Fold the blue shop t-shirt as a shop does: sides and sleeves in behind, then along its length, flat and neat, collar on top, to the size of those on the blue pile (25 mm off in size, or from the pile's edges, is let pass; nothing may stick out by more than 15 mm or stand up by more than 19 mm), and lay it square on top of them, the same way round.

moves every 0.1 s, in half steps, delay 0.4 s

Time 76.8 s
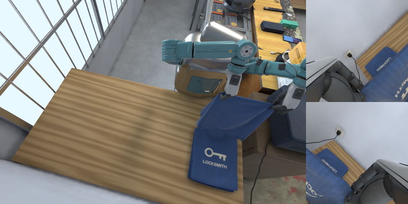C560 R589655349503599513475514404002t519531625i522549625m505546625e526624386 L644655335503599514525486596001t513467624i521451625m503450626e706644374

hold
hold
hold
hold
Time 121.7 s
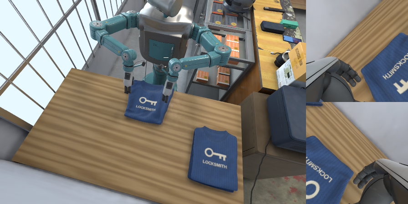C560 R472719404503599513477514404047t515515624i521578625m505578625e421665469 L530719389504599514524486596047t515484624i521422625m504422625e605664423

R512504549503500499500e494492511 L512504549503500499500
R509504539503500499500 L511504540
R506502530 L508502531503500499500
R505502521 L506502519
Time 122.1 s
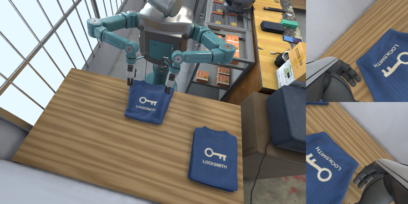C560 R475719418504599515477516404047t515515624i521578625m505578625e416663473 L534719404504599515524484596047t515484624i521422625m504422625e611662425

R502500511502500501500 L503502510
R501500504
L499500502
hold
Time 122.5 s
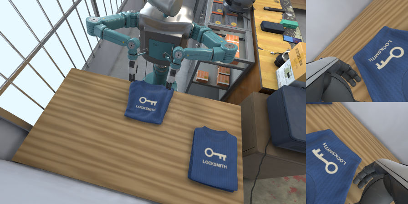C560 R477719427504599516477517404047t515515624i521578625m505578625e415662475 L536719412504599516523483596047t515484624i521422625m504422625e613662426

hold
R500506500 L500504500
R501512503498500499500 L499512502
R500520506 L498520506497500501500
R497526508496500501500 L499528508495500502500e501506498
R499536508493500502500 L498536510493500502500
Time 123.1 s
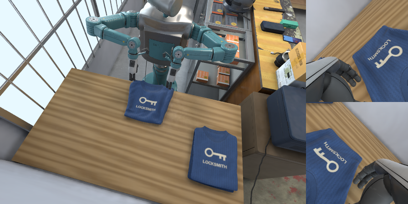C560 R477719428504598517476517404047t515515624i521578625m505578625e415662475 L536719413505598517523483596047t515484624i521422625m504422625e614662426

R498544510493500502500 L498542510493500502500
R498548510493500502500e499520497 L498548510493500502500
R498552512492500504500 L500552511493500502500
R500554511490500503500 L500554511490500503500
